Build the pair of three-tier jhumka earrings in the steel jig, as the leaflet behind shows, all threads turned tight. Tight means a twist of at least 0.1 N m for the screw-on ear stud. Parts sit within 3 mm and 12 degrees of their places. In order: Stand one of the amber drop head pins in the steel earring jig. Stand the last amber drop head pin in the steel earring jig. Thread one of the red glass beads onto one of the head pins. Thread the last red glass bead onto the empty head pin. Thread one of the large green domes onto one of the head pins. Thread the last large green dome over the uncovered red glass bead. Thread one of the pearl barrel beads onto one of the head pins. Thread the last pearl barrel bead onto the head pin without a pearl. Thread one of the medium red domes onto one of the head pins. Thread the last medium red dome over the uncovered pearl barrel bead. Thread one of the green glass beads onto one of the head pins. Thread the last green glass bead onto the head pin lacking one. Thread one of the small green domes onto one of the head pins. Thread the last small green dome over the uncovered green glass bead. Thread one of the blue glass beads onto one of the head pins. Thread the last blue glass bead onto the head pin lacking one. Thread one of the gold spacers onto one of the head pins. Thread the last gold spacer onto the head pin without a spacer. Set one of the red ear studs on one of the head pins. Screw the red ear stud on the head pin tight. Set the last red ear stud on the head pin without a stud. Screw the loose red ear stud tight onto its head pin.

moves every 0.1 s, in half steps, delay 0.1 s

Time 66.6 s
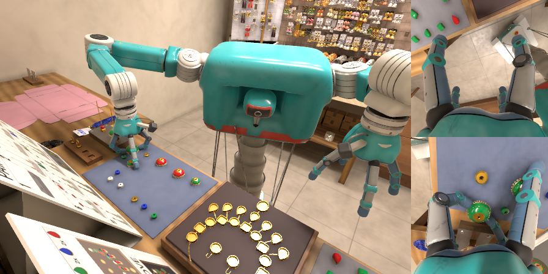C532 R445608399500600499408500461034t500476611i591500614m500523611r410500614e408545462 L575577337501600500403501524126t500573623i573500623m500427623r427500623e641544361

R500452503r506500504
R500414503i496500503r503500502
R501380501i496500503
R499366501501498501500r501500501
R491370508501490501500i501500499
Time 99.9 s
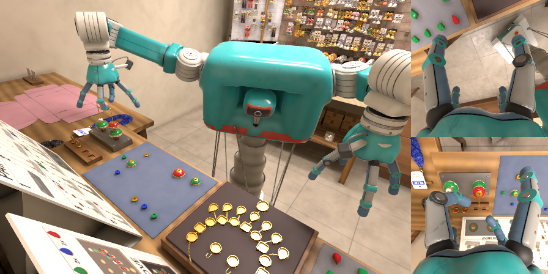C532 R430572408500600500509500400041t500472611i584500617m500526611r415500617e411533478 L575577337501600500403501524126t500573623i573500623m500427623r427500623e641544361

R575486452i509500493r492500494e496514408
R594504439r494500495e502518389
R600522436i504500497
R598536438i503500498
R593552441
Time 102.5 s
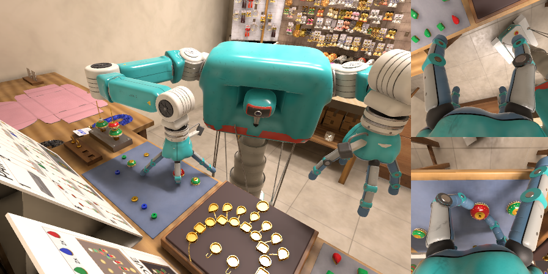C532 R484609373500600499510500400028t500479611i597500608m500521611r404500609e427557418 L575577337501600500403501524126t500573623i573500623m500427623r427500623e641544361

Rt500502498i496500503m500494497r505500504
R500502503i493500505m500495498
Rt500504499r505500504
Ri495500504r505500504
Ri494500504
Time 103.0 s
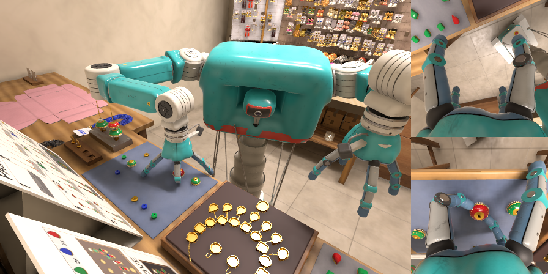C532 R484609373500600500510500400026t500479610i590500613m500519610r406500610e427558418 L575577337501600500403501524126t500573623i573500623m500427623r427500623e641544361

R501498501
R500494503
R499478504i494500504m500494498r505500504
R493460507
R473436521t500504499i494500503r505500504
R448418537i494500503r506500504
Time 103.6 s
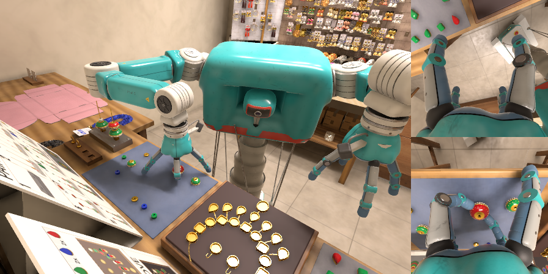C532 R484605374500600500510500400026t500479610i584500618m500519611r410500614e426556418 L575577337501600500403501524126t500573623i573500623m500427623r427500623e641544361

R432410549i494500503
R424412555i496500502r505500503
R422414557i497500502r505500503
R421416558i498500501r505500503
R416426561
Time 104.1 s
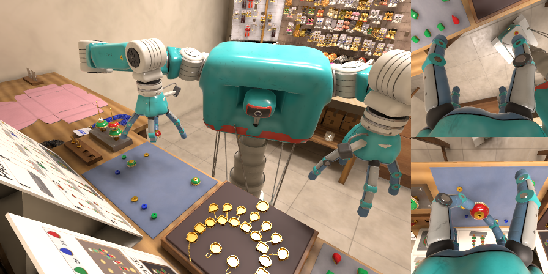C532 R466582386501600500510500400026t500479611i577500621m500519611r417500618e416544437 L575577337501600500403501524126t500573623i573500623m500427623r427500623e641544361

R409442566
R402466571
R398484572500500503500
R397494574
R397496574
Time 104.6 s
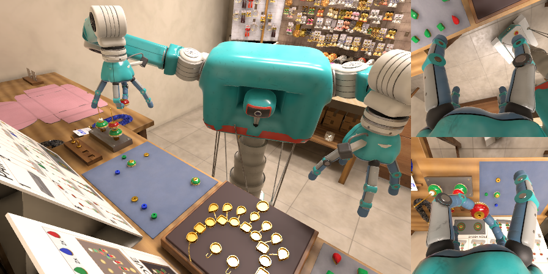C532 R440570404500600500510500400026t500479611i575500622m500519611r421500621e410535468 L575577337501600500403501524126t500573623i573500623m500427623r427500623e641544361

R401498572
R409504566e532474587
R437514546
R469522523
R488518508
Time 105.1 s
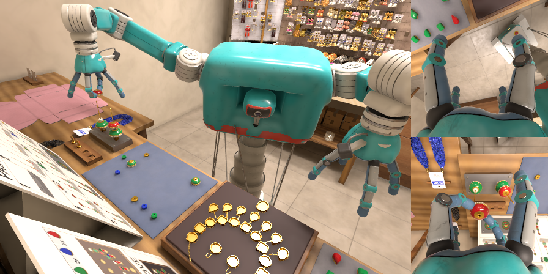C532 R416571421500600500510500400026t500479611i575500622m500519611r421500621e417528493 L575577337501600500403501524126t500573623i573500623m500427623r427500623e641544361

R497510503
hold
R501500501
hold
hold
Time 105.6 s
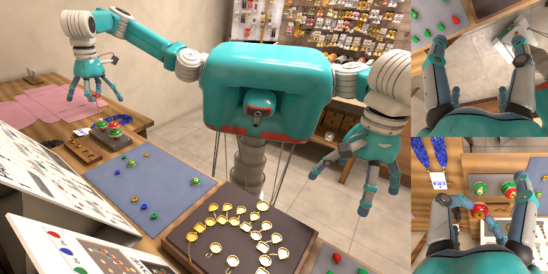C532 R414575422500600500510500400026t500479611i575500622m500519611r421500621e418527495 L575577337501600500403501524126t500573623i573500623m500427623r427500623e641544361

R500498500
R499500499
R499502499
R500504500
R501506501
R501506501
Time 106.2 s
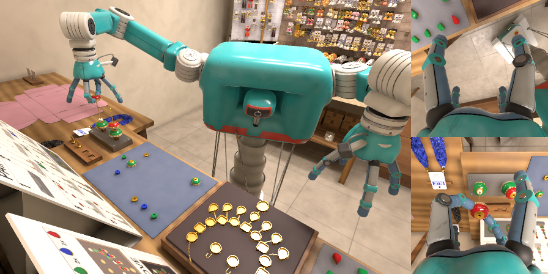C532 R414576422500600500510500400026t500479611i575500622m500519611r421500621e417527494 L575577337501600500403501524126t500573623i573500623m500427623r427500623e641544361

R499506501
R499504501
hold
hold
hold
R501510501
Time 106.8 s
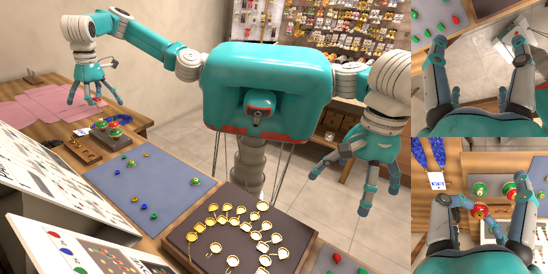C532 R414578422500600500510500400026t500479611i575500622m500519611r421500621e417527494 L575577337501600500403501524126t500573623i573500623m500427623r427500623e641544361

R501526501
R500546503
R499558501
R501552501
R501534501
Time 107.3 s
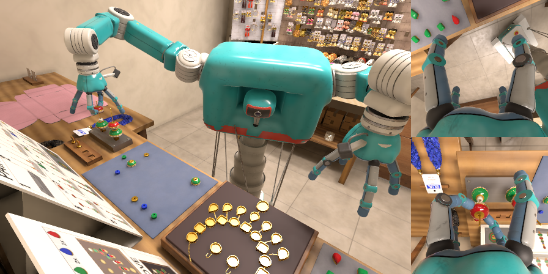C532 R414587422500600500510500400026t500479611i575500622m500519611r421500621e417528494 L575577337501600500403501524126t500573623i573500623m500427623r427500623e641544361

R501516501
hold
hold
hold
Rt500502499m500497500r501500500
Rt500493507i499500500m500508509r503500501
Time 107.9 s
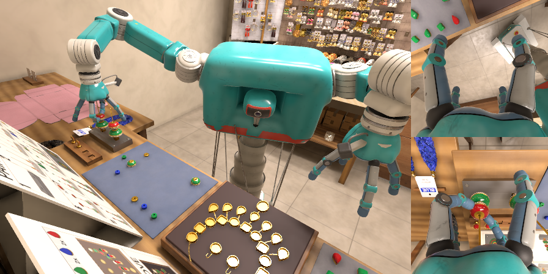C532 R414592422500600500510500400026t500479611i575500622m500519611r421500621e417528494 L575577337501600500403501524126t500573623i573500623m500427623r427500623e641544361

Rt500470515i498500501m500530515r504500502
Rt500456513i498500501m500545512r505500502
Rt500458505m500544504
Rt500474498m500529498
Rt500488497m500515496
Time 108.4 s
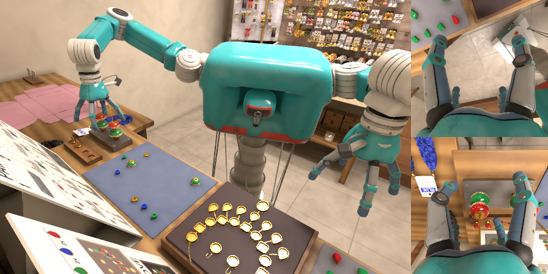C532 R414592422500600500510500400105t500440626i574500623m500558626r426500623e417528494 L575577337501600500403501524126t500573623i573500623m500427623r427500623e641544361

Rm500506498
hold
R500484500t500510500i491500500m500492500r509500500
R500460500t500513500i487500500m500488500r512500500
R500426503i488500500m500488500r512500500
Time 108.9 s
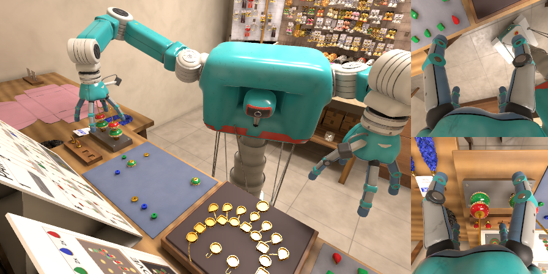C532 R414591422500600500510500400126t500430623i571500623m500571623r429500623e417528494 L575577337501600500403501524126t500573623i573500623m500427623r427500623e641544361

R500392503t500507500i489500500m500490500r511500500
R512396489t500506500i488500500m500489500r511500500
R533430466t500505500i488500500m500489500r511500500
R556468437t500505500i489500500m500489500r511500500
R573492415t500506500i488500500m500489500r511500500
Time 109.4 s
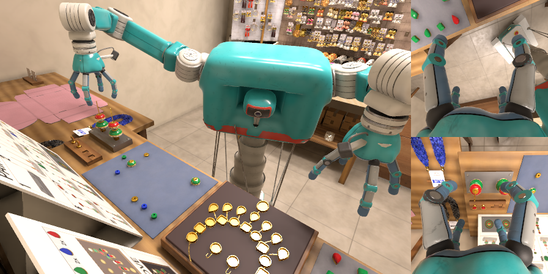C532 R417569418500600500510500400094t500445623i552500623m500552624r448500623e416529490 L575577337501600500403501524126t500573623i573500623m500427623r427500623e641544361

R584504403t500507500i488500500m500489500r512500500e474536373
R586506400t500508500i488500500m500488500r512500500
R577526416t500509500i488500500m500488500r512500500
R555562442t500509500i488500500m500488500r512500500
R528592469t500511500i488500500m500487500r513500500
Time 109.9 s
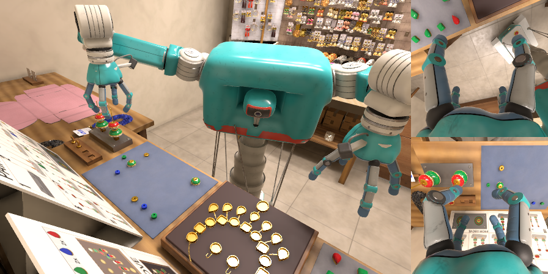C532 R438571394499600500510501400068t500455623i535500623m500537624r464500624e410538458 L575577337501600500403501524126t500573623i573500623m500427623r427500623e641544361

R512610489t500512500i488500500m500487500r513500500
R503602500t500513500i494500500m500494500r506500500
R500572503499498499500t500513499i495500499m500494499r506500499
R500540503t500504500i496500499m500496499r504500499
R501518501t500504498i491500497m500490497r510500497
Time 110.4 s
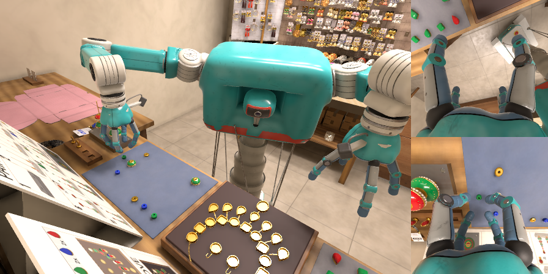C532 R442597390500600500510500400037t500473623i522500623m500523624r477500624e409547454 L575577337501600500403501524126t500573623i573500623m500427623r427500623e641544361

R501506501t500503500i499500500m500499500r501500500
R499500501t500504499i497500499m500496499r504500499
R499498501t500501501i503500501m500503501r497500501
Rt500501500i499500500m500499500r501500500
Rt500504499i494500498m500495498r505500498
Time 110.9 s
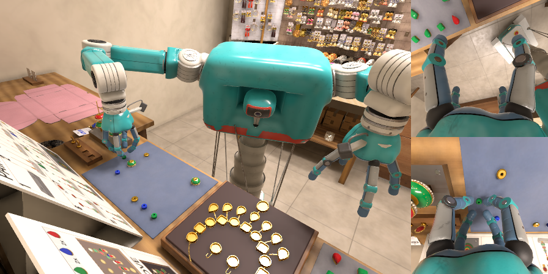C532 R442600390500600500510500401027t500478623i518500622m500518622r482500622e409548454 L575577337501600500403501524126t500573623i573500623m500427623r427500623e641544361

Rt500501500i500500501m500501500r499500500
Rt500501501i503500501m500503501r496500501
R501504501t500503501i498500502m500498502r501500502
R499518501500502500500m500497501
R499526501t500505500m500495500
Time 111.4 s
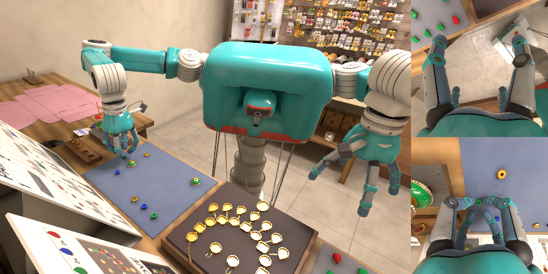C532 R442601389500600500510500401023t500481623i517500623m500517623r482500623e409548454 L575577337501600500403501524126t500573623i573500623m500427623r427500623e641544361

R499522501t500505500i494500500m500494500r506500500
R500514503t500505500i494500500m500495500r506500500
R500506503t500505500i494500500m500495500r506500500
Rt500505500i499500500m500494500r501500500
Rt500502499i496500498m500496498r504500498
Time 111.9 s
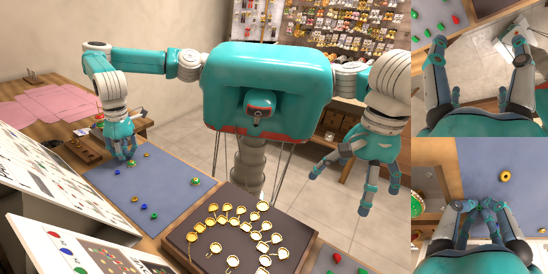C532 R442605389500600500510500400010t500488624i511500625m500511624r488500625e409550454 L575577337501600500403501524126t500573623i573500623m500427623r427500623e641544361

Rt500505497i490500495m500491495r510500495
Rt500506496i488500494m500490494r512500494
Ri489500495m500491495r511500495
Ri490500495r510500495
Rm500492496
R500500503
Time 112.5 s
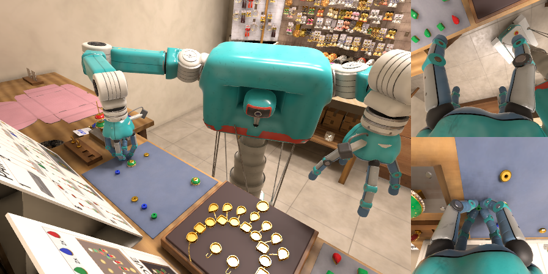C532 R442605389500600500510500400008t500488623i510500624m500510623r488500624e409550454 L575577337501600500403501524126t500573623i573500623m500427623r427500623e641544361

R500496503
R500486503
R500472503
R501446501
R501416501
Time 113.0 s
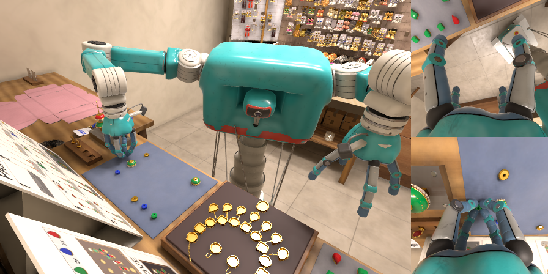C532 R442601390500600500509500400008t500488623i510500624m500510623r488500624e409549454 L575577337501600500403501524126t500573623i573500623m500427623r427500623e641544361

R499394501
R500382503e508460494
R492390517
R478410542
R461438567
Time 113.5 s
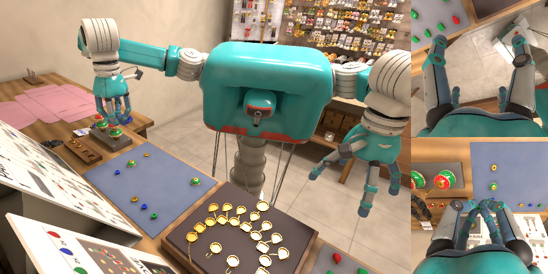C532 R441574392500600500509500400008t500488623i510500624m500510623r488500624e411540454 L575577337501600500403501524126t500573623i573500623m500427623r427500623e641544361

R452464583
R459484576
R472494553
R485502529
R492504512
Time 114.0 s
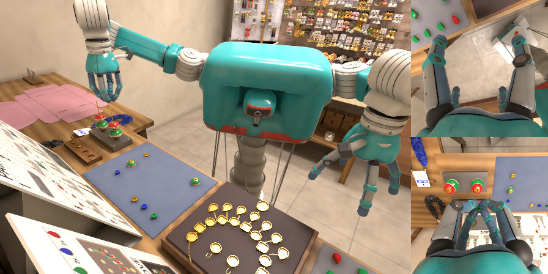C532 R431567409500600500509500400008t500488623i510500624m500510623r488500624e411533475 L575577337501600500403501524126t500573623i573500623m500427623r427500623e641544361

R497504503
Ri491499495m499493496r510499495
R501500501
Ri491499495m499493496r510499495
Ri491499495m499493496r510499495
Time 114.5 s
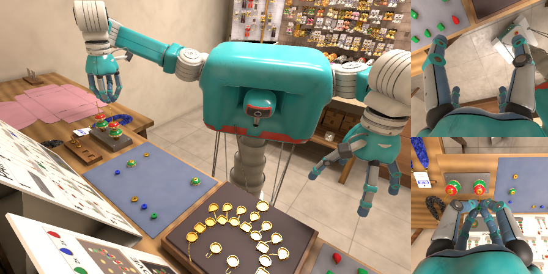C532 R430568410500600500509500400008t500488623i510500624m500510623r488500624e411533478 L575577337501600500403501524126t500573623i573500623m500427623r427500623e641544361

Ri491499495m499493496r510499495
Ri491499495m499493496r510499495
R501500501i491499495r510499495
R501504499i491499496m499493497r510499495
R501508499i491499496m499493497r510499495
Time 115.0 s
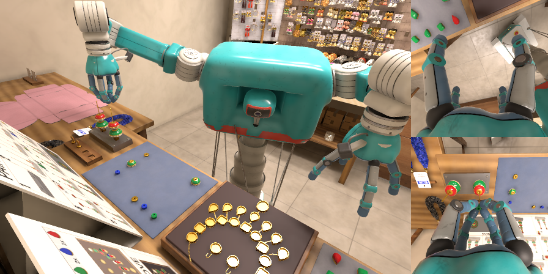C532 R430569410500600500509500400008t500488623i510500623m500510623r488500624e411533478 L575577337501600500403501524126t500573623i573500623m500427623r427500623e641544361

R500508500i491499496m499493497r510499495
R501506501t500506496i491499495m499493496r510499495
R501506501i491499495m499493496r510499495
R500508503t500506497i491499495m499493496r510499495
R500508503i491499495m499493497r510499495
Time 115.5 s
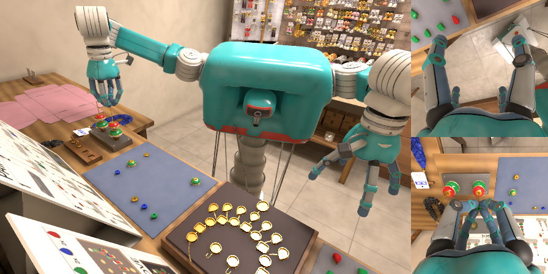C532 R430571409500600500509500400008t500488622i510500623m500510623r489500624e411533478 L575577337501600500403501524126t500573623i573500623m500427623r427500623e641544361

R501506501i491499495m499493497r510499495
R500506500i491498496m499493497r510498495
R499506501i491499496m499493497r510499495
R500504503i491499496r510499495
Ri490499495m499493496r510499495
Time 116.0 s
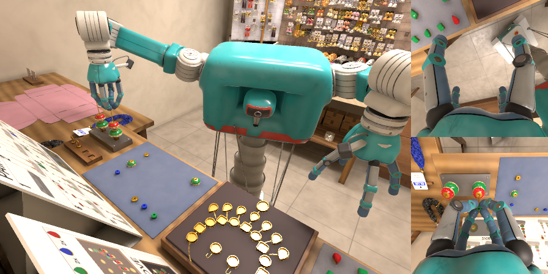C532 R430574409500600500509500400009t500488623i510500624m500510623r489500624e411533478 L575577337501600500403501524126t500573623i573500623m500427623r427500623e641544361

Ri490499495m499492496r510499495
Ri491499495m499492496r510499495
Ri491498495m499493496r510498495
R500504500i491498495m499493496r510498495
R500512500i491498496m499493497r510498495
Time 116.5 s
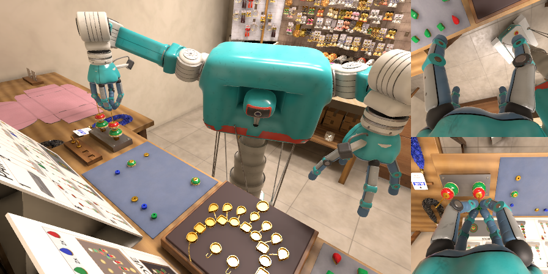C532 R430574409500600500509500400008t500488623i510500623m500510623r489500624e411533478 L575577337501600500403501524126t500573623i573500623m500427623r427500623e641544361

R501528501i491498496m499493497r510498495
R500542503i491498496m499493497r510498495
R500540503i490498495m499493496r510498495
R500528503i490498495m499493496r510498495
R501514501i490498495m499493496r510498495
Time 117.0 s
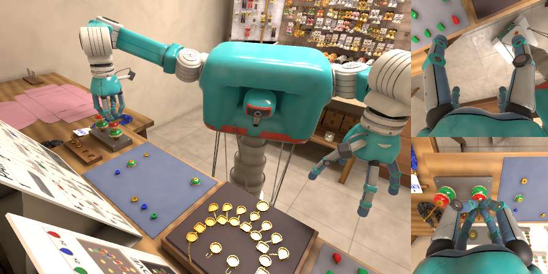C532 R430583409500600500509500400008t500488623i510500624m500510623r489500624e411534479 L575577337501600500403501524126t500573623i573500623m500427623r427500623e641544361

Ri491498495m499493497r510498495
Ri491498495m499493497r510498495
Ri491498495m499493497r510498495
Ri492499496m499493497r509499495
Rt500502499i496499498m500497499r504499498
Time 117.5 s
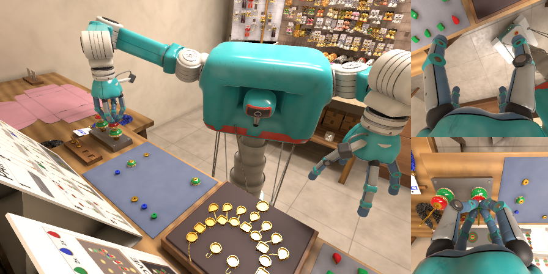C532 R430585409500600500509500400009t500488623i510500623m500510623r489500624e411534479 L575577337501600500403501524126t500573623i573500623m500427623r427500623e641544361

Rt500499500i501500500m500501500r499500500
R500492500t500498500i502500500m500502500r498500500
R501490501t500497500i503500500m500503500r497500500
R500482503t500496500i504500500m500504500r496500500
R500472503t500493500i509500500m500508500r493500500
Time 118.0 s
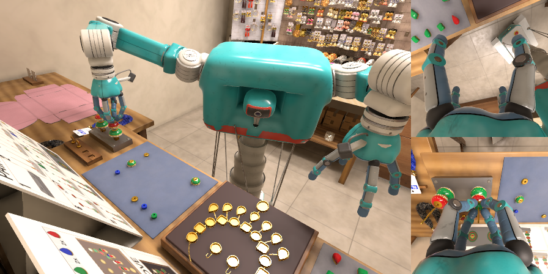C532 R431584409500600500509500400014t500485623i513500624m500513624r486500624e411534479 L575577337501600500403501524126t500573623i573500623m500427623r427500623e641544361

R500452503t500495500i507500500
R501432501
R512434484
R525454460
R540484431e493520405
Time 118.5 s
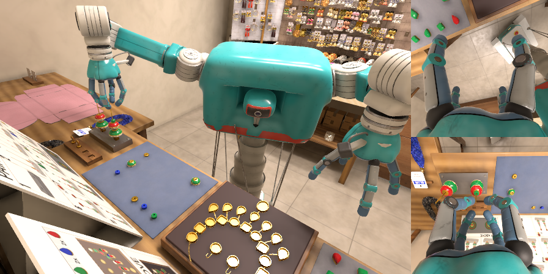C532 R432570407500600500509500400026t500480623i520500624m500520624r480500624e411534476 L575577337501600500403501524126t500573623i573500623m500427623r427500623e641544361

R554508409r500500499
R564524399
R564532399
R562536400
R562538400
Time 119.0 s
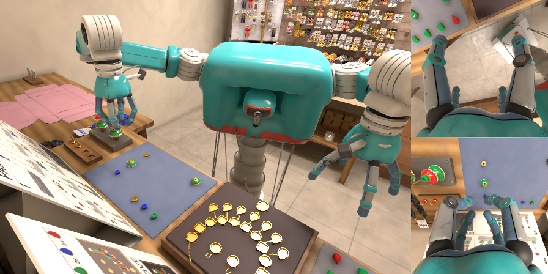C532 R447575381500600501509501400027t500480623i520500624m500520624r480500623e413541445 L575577337501600500403501524126t500573623i573500623m500427623r427500623e641544361

R562540400
R562540400
R562540400
R561540402
R560542406
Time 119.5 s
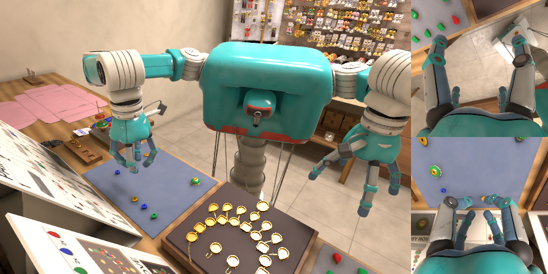C532 R464587354500600501509501400027t500480623i520500624m500520624r480500623e428548417 L575577337501600500403501524126t500573623i573500623m500427623r427500623e641544361

R554544412
R537542437
R519536469
R505524491e507508495
R501512499
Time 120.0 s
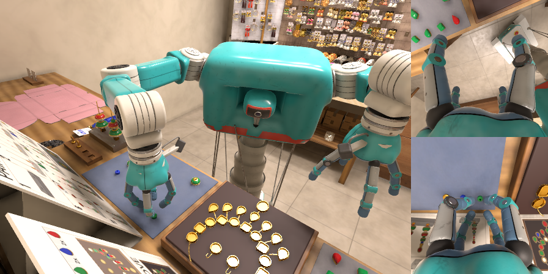C532 R475598337500600501509501400027t500480623i520500624m500520624r480500623e445554402 L575577337501600500403501524126t500573623i573500623m500427623r427500623e641544361

R500504500499500499500
hold
hold
hold
hold
R500512503t500501500i497500499m500497499r501500500
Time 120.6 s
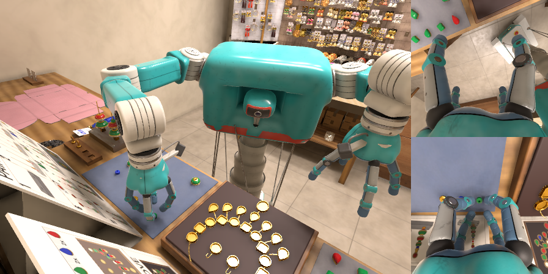C532 R475599337500600500510500400027t500480623i520500624m500520624r480500623e445554403 L575577337501600500403501524126t500573623i573500623m500427623r427500623e641544361

R502526504t500505500i494500499m500494499r504500500
R502526504
R501518501t500505500i495500500m500495500r504500500
R501508501t500505500i495500500m500496500r504500500
R500502503t500505500i495500500m500496500r504500500
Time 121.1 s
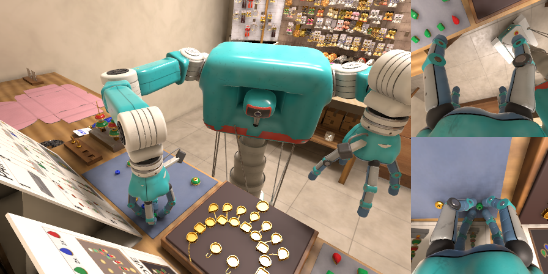C532 R475605337500600500510500400017t500485623i515500623m500515623r483500623e444557403 L575577337501600500403501524126t500573623i573500623m500427623r427500623e641544361

Rt500505500i495500500m500495500r504500500
Rt500505500i495500500m500495500r505500500
Rt500499500i495500500m500500499r505500500
Rt500502499i498500499m500497499r502500499
Rt500505497i493500496m500492496r506500496
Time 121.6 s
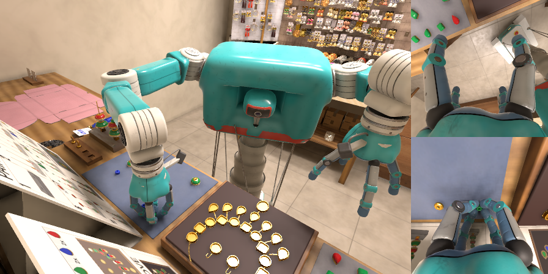C532 R475605337500600500510500400009t500489624i510500624m500512624r487500624e444557403 L575577337501600500403501524126t500573623i573500623m500427623r427500623e641544361

Rt500508496i491500494m500490495r508500495
hold
R499496501t500506497
R499490501i492500496
R500476503
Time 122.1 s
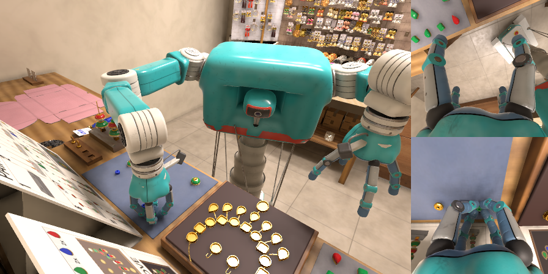C532 R475605337500600500510500400008t500490623i509500623m500511623r488500623e444557403 L575577337501600500403501524126t500573623i573500623m500427623r427500623e641544361

R495460512
R475448537
R456440565
R443442585
R436446593e421472580
